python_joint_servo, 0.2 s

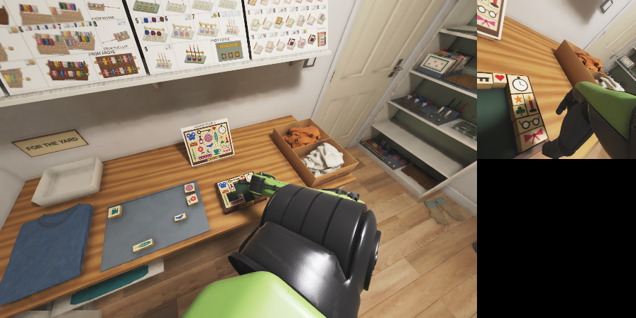R joints -24 43 99 -77 94, 280 -500 79, -8 -5 -100, 19 -98 3, 36, tips 15 11 125, 15 82 125, 6 43 74, -10 40 66. Torso joints 855. Base. Head -52 49. Camera 98 -62 828, 41 -52 -75, -78 -62 0
arm.servo_j([-0.414, 0.742, 1.721, -1.352, 1.643])
arm.gripper.move(0.036)
arm.move_thumb(0.015, 0.011, 0.125)
arm.move_index(0.015, 0.082, 0.125)
arm.move_middle(0.006, 0.043, 0.074)
arm.move_ring(-0.010, 0.040, 0.066)
torso.move(0.855)
base.move(0.000, 0.000, 0.000)
head.move(-0.901, 0.851)

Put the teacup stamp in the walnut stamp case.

arm.servo_j([-0.504, 0.805, 1.731, -1.166, 1.477])
arm.gripper.move(0.037)
arm.move_middle(0.006, 0.043, 0.073)
head.move(-0.898, 0.851)
